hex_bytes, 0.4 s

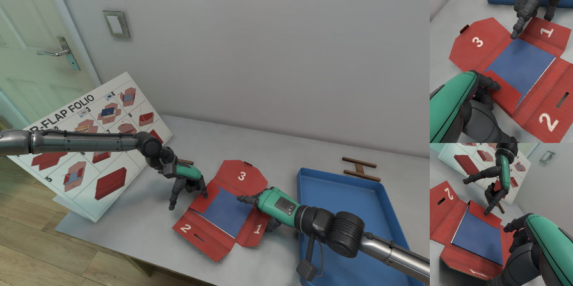R 105 513 246, -31 91 27, -68 -42 61, 68, tips 15 -10 124, 15 103 124, 6 44 74, -10 40 66, -19 35 61. L -79 517 291, -5 93 -37, -84 -24 -49, 66, tips 15 9 124, 17 -100 126, 6 -43 74, -10 -40 66, -19 -34 61. Base. Head 4 38. Camera 1318, -1 69 72, 100 1 0

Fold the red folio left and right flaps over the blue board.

82D93C7F871E8067FE4C98008008008008008008008008008008008008008008008008008008008008004C7800800800800800800800800800800800800800800800800800800800800
